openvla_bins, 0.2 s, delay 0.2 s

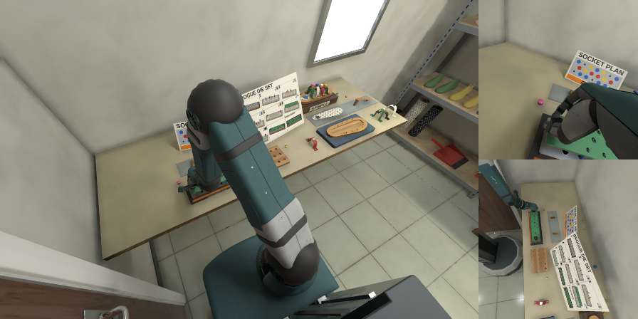R -215 116 862, -35 64 68, -26 -76 59, 3, tips 23 35 123, 18 61 124, 6 45 63. Base. Head -23 52. Camera 1621, 0 -62 -79

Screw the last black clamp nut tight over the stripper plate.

133 126 128 126 125 150 0 128 128 128 128 128 128 128 128 128 128 128 128 128 128
